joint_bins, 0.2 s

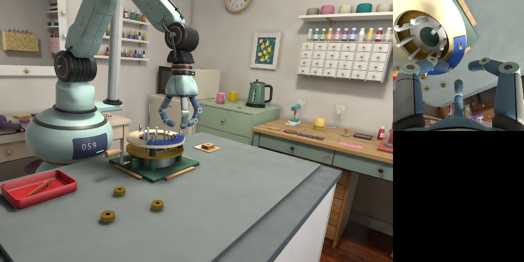R joints -4 25 98 -4 46 -13, 527 29 143, 10 -4 -99, 93 35 8, 40, tips 0 -28 133, 25 14 133, -24 14 133. Torso joints 310. Base. Camera 1036 -553 334, -59 76 -25, 78 63 7

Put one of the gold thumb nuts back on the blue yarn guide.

128 127 128 128 129 128 73 128 128 128 128 128 128 128 128 128 128 128 128 128
